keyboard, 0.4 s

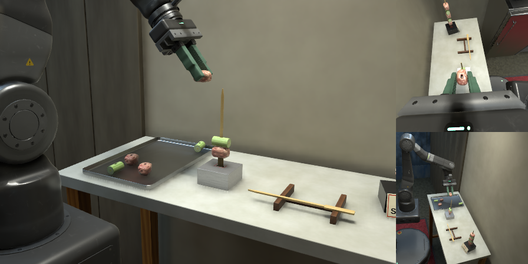R 8 103 815, 55 78 -31, -50 0 -87, 25. Camera 332, 0 27 96, 100 0 0

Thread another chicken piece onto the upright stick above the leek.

> d33 f4 s18 x3
